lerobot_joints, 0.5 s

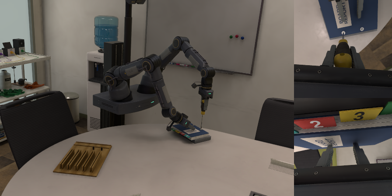R joints -7 67 -9 95 93 38 23, 528 30 63, 25 77 -58, -95 30 0, 46. L joints -25 56 -17 66 -6 65 72, 585 74 203, 0 0 -100, -82 57 0, 31. Torso joints 541. Base. Camera 1500 -1588 836, -61 73 -30, 76 65 5
{"right_j1.pos": -7.2, "right_j2.pos": 66.7, "right_j3.pos": -8.7, "right_j4.pos": 94.8, "right_j5.pos": 92.8, "right_j6.pos": 38.1, "right_j7.pos": 23.4, "right_grip.pos": 42, "left_j1.pos": -24.8, "left_j2.pos": 55.7, "left_j3.pos": -17.3, "left_j4.pos": 66.1, "left_j5.pos": -5.7, "left_j6.pos": 64.6, "left_j7.pos": 72.3, "left_grip.pos": 28, "t1.pos": 541.2, "forward.pos": 0.0, "left.pos": 0.0, "turn_left.pos": 0.0}

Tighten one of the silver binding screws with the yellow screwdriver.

{"right_j1.pos": -7.3, "right_j2.pos": 67.1, "right_j3.pos": -8.8, "right_j4.pos": 94.6, "right_j5.pos": 92.7, "right_j6.pos": 37.8, "right_j7.pos": 23.6, "right_grip.pos": 42, "left_j1.pos": -32.5, "left_j2.pos": 58.4, "left_j3.pos": -32.7, "left_j4.pos": 67.0, "left_j5.pos": 8.5, "left_j6.pos": 64.1, "left_j7.pos": 131.9, "left_grip.pos": 0, "t1.pos": 540.9, "forward.pos": -0.2, "left.pos": 0.0, "turn_left.pos": 0.0}
